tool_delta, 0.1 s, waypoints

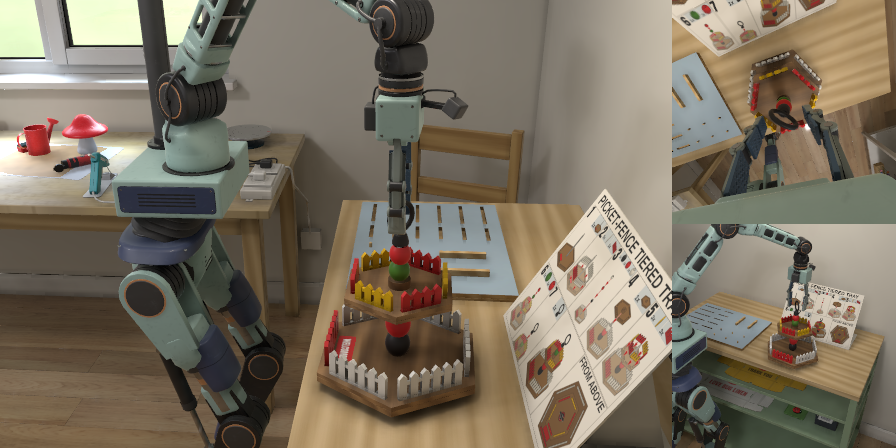R 90 413 962, 1 100 -1, -20 -1 -98, 65. Base. Camera 701, -1 41 91, 100 2 0

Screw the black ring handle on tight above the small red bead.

R500500501501500454500 B500500500
